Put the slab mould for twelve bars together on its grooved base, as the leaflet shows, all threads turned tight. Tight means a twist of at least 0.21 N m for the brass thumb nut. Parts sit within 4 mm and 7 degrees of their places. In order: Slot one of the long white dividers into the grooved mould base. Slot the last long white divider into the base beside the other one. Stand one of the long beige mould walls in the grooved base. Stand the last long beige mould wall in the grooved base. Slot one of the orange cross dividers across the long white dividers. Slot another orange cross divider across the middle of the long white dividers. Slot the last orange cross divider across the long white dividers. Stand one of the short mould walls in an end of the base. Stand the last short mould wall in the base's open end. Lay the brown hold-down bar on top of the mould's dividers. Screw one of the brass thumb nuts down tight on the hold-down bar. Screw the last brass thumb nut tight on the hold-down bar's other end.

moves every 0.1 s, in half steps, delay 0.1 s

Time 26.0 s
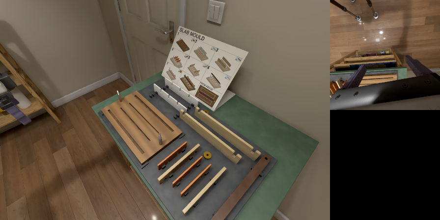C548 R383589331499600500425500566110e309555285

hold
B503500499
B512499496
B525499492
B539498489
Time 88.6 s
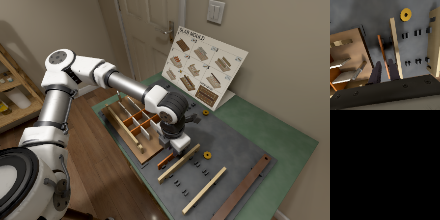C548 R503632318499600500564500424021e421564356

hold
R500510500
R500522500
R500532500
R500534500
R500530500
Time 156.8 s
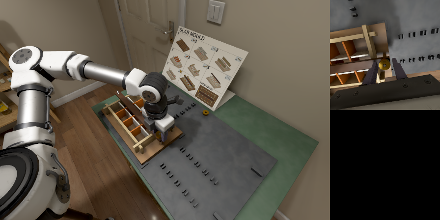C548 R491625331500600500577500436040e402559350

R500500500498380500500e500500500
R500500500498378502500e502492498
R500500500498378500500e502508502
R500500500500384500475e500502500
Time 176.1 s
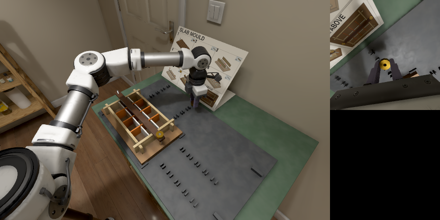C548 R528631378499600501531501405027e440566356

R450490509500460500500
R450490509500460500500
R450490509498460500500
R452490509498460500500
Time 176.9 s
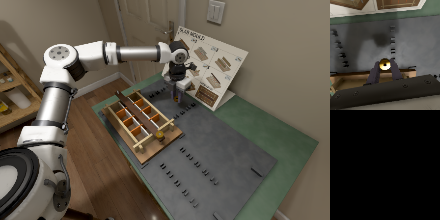C548 R508628382499600501577501436027e422560355

R452492509500460500500
R450490509500460500500e456498491
R450490509500460500500e454514495
R450490511500460500500
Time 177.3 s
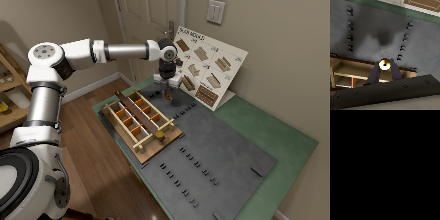C548 R498626384499600501592501461027e413558353

R450490509500460502500
R450490509500460502500
R450490509500460500500e460496485
R450490509500460500500e454516489
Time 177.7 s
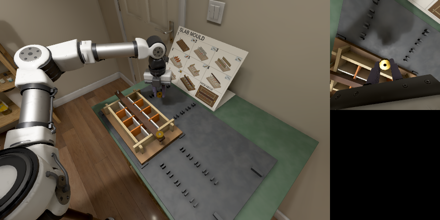C548 R488624386499600501599501488027e405558351

R450490509500460500500e458516489
R452492509500458500500
R450490509500460500500
R450490509500460500500
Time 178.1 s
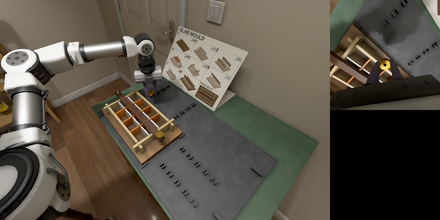C548 R478622388499600500599501516027e396559348

R450490509500460500500
R452492509500460502500e466506485
R450490509500460502500e462520487
R450490509500460500500
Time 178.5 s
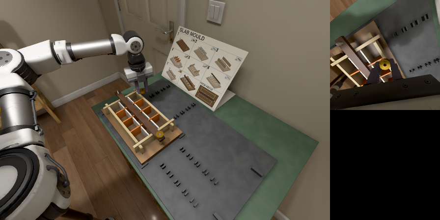C548 R468620390499600501590501543027e389558344

R450490509500460500500
R452490509500460500500
R452490509500460500500
R450490509500460500500
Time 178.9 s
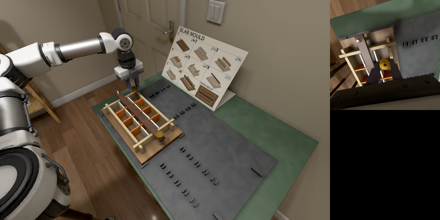C548 R458618391499600500575501566027e383558340

R450490509500458500500
R450490509500458500500e472510484
R450490509500460500500e472522488
R450492509500462500500e474516486
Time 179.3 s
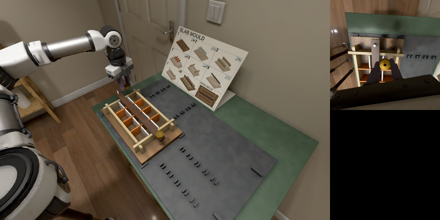C548 R448616393499600501553500585027e377557336

R456492509500464502500e480500484
R462494507500468500500e486494486
R472504506500476500500
R482516504500486500500
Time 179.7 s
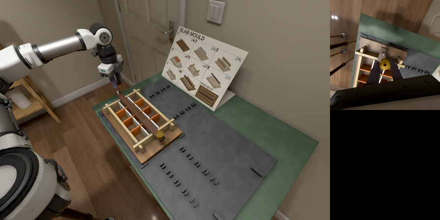C548 R439615395499600500530500595027e373559333

R492522502500494500500
R496522500
R500516500
R500510500500500500500
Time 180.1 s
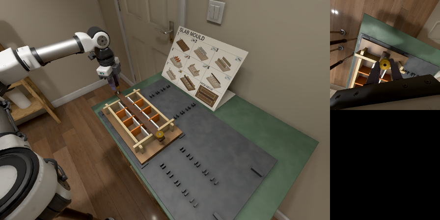C548 R436618396499600500523500597027e371560332

hold
R500502500
hold
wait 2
R500502500
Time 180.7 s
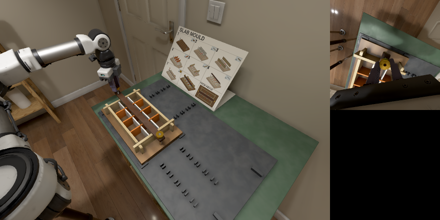C548 R436620396499600500523500597027e371561332

R500506500
R500510500
R500512500500500498500
R500512500
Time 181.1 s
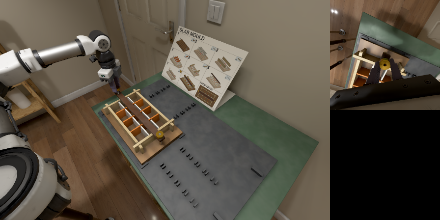C548 R437621396499600500523500597027e371561332

R500512500
R500512500
R500512500
R500512500
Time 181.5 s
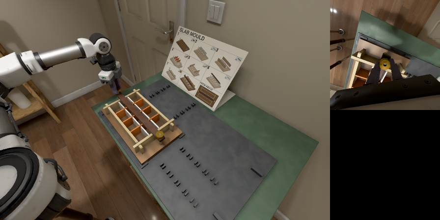C548 R436624396500600500523500597027e371562332

R500508500
hold
hold
R500504500500542500500
R500504500502586500500
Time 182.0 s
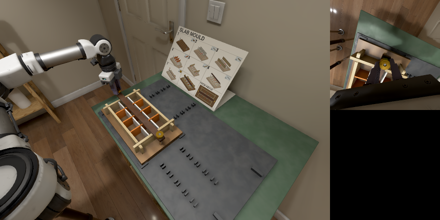C548 R436625396500600500523500597027e371563333

R500502500502612500500
R500502500502614500500
R500502500502614500500
R500502500502616500500
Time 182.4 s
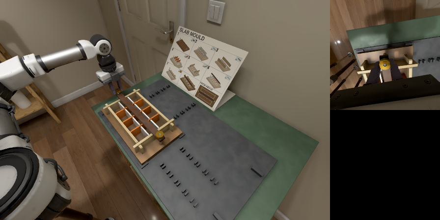C548 R436625396499600500578500563027e370566333

R500502502502616500500
R500502502502614500500
R500502502502614500500
R500502502502614500500
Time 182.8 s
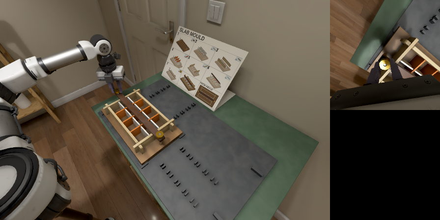C548 R436625396499600500599501489027e369570334

R500502502502612500500
R500502502502612500500
R500502502502614500500
R500502502502614500500
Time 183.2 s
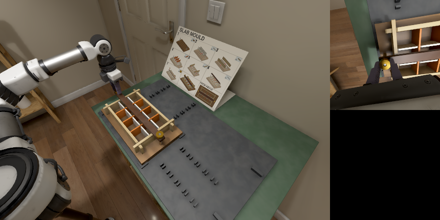C548 R436625396499600500563500423027e369573335

R500502500502614500500
R500502500502614500500
R500502500502614500500
R500502500502614500500
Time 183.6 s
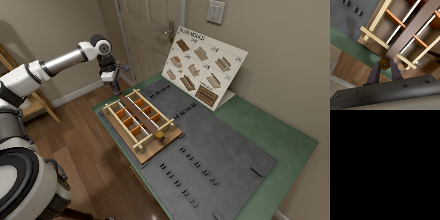C548 R436625396499600500490500401027e369576335

R500502500502614500500
R500500500502612500500
R500500500502612500500
R500500500500614500500
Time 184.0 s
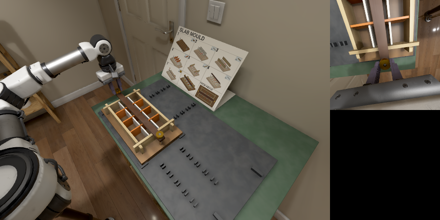C548 R437625396499600500423499436027e369578335

R500500500500614500500
R500500500502614500500
R500500500502614500500
R498500500500608500510
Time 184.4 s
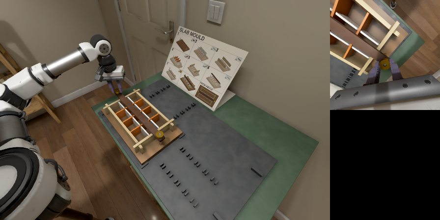C548 R437625396499600500400499509027e369580336

R498500500500576500509
R498500500500540500500
R498500500500514500500
hold
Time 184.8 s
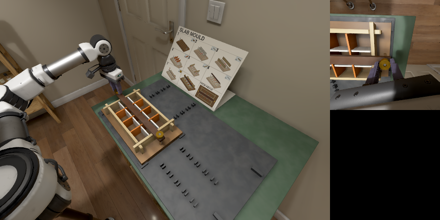C548 R437625396499600500420499559036e369581336

hold
hold
hold
R500500500500454500504e502504502
R500500500500408500500
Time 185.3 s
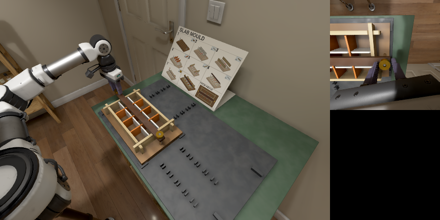C548 R436625396499600500420499560036e369581336

R502500500500380500500
R500500500500378500500
R500500500500378498500
R500500500500380498500
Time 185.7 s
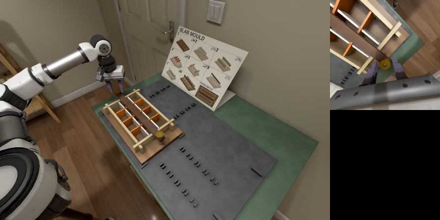C548 R437625396499600500400499494040e369580336

R500500500498380498500
R500500500498378500500
R500500500498378500500e500496500
R500500498500378500500
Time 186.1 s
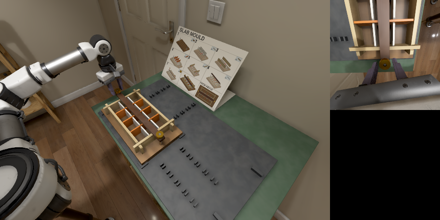C548 R436625396499600500446500416040e369578335

R500502498500378500500
R500502500500378500500
R502500502500380498500
R502498500500380498500
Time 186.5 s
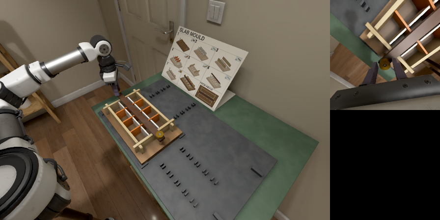C548 R437625396499600501526501403040e369576335

R500500498498378500500
R500500500498378500500
R500500502500378500500
R500500500500378500500
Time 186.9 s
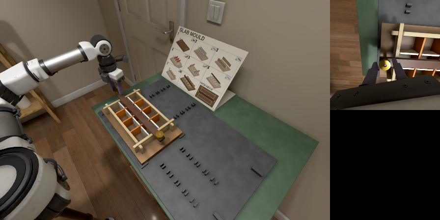C548 R437625396499600500589501455040e369573335

R500500498500378500500
R500500500500380498500e500488496
R500500500500380498500
R500500500498378500500
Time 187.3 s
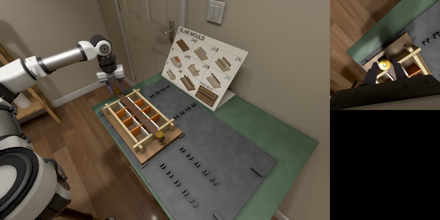C548 R437625396500600501593500535040e369569334

R500498500498378500500
R500500500498378500500
R500500500500378500500
R500502500500386500475e504480496
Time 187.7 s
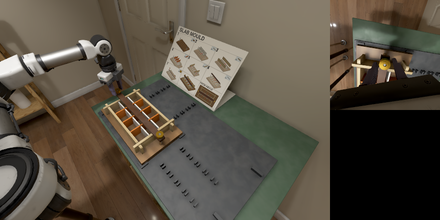C548 R436625396499600500536500593040e370565333

R502500500500420500500
R500500500500456500500
hold
hold
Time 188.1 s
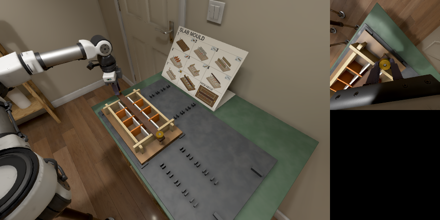C548 R437625396499600501487499599027e371561332

hold
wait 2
R500500500500546500500
R500500500500592500500
R500500500500620500500
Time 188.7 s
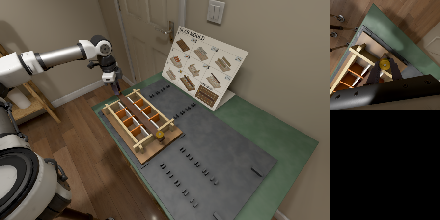C548 R437625396499600501496499600027e371562332

R500500500500622500500
R500500500502622500500
R500498502502620500500
R500498502502620500500
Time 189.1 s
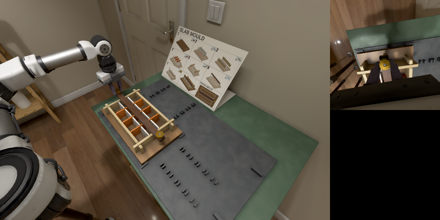C548 R437625395499600500578500562027e370566333

R500498502502622500500
R500498502502622500500
R500498502502622500500
R500498502502622500500
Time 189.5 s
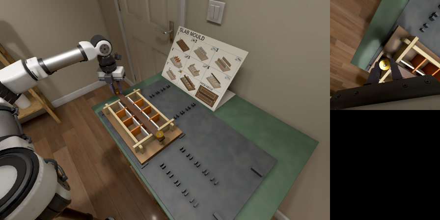C548 R436625396499600500599501484027e370570334

R500498502502622498500
R500498502502622498500
R500498502502622498500
R502498500502622498500
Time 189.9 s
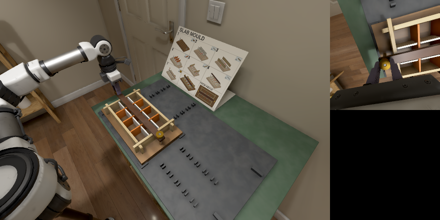C548 R436625396499600500554500416027e369574335

R502498500502622500500
R500498500502622500500
R500498500502622500500
R500498500502622500500
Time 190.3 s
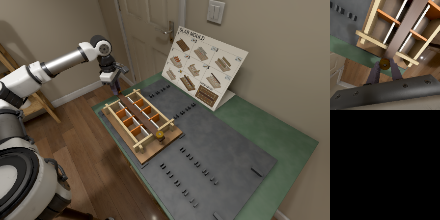C548 R436626396499600500474500404027e369577335

R500498500502622500500
R500498498502622500500
R500498498502620500500
R500498498502620500500
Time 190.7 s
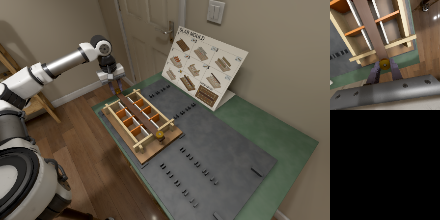C548 R437626396499600500411499455027e369579336

R500498498502622500500
R500498498502622500500
R498498498500616500510
R498498498500582500509
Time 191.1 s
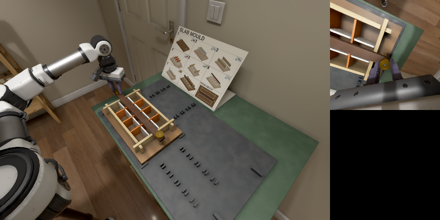C548 R437626396499600500407499536027e369581336

R498498500500544500500
hold
R498498500500504500500
hold
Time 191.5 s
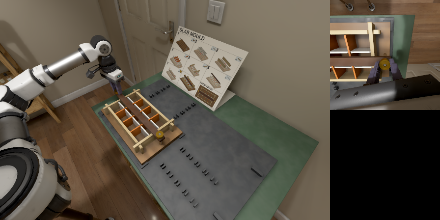C548 R437626396499600500421499561027e369582336

hold
hold
hold
hold
R500500500500454500504e500504500
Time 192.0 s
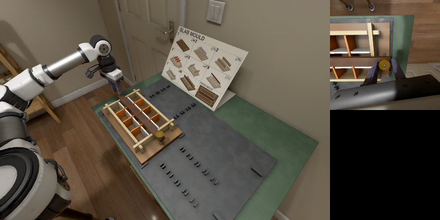C548 R436625396499600500421499561036e369581336

R500500500500406500500
R502500500500380498500
R502500500500380498500
R500500498498378500500
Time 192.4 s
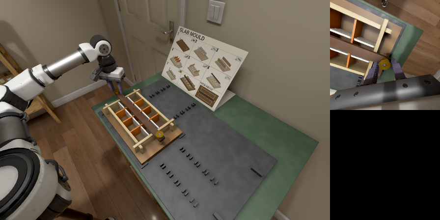C548 R437625396499600501401499515039e369581336

R500500498498378500500
R500500500500378500500e500494500
R500500500500380500500
R500500500500380498500
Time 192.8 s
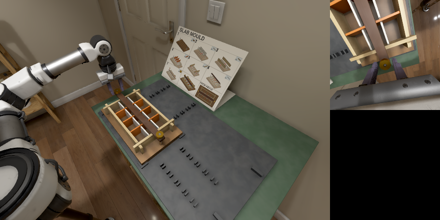C548 R437625396499600501423500437040e369579335

R500500500500378498500
R500500500498378498500
R500500500498378500500
R500500500498378500500
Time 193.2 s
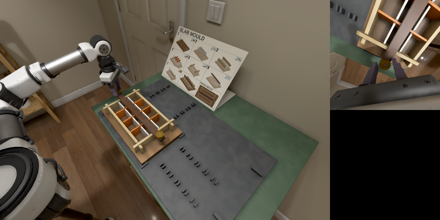C548 R437625396500600500495500400040e369577335

R502500500500378500500
R500500500500378500500
R500500500500380500500e500490498
R500500500500380500500
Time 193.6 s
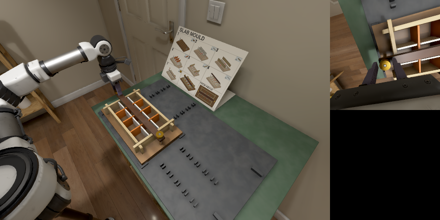C548 R437625396499600500571501430040e369574335

R500500500500378498500
R500500500498378498500
R500500500498378500500
R500500500498378500500
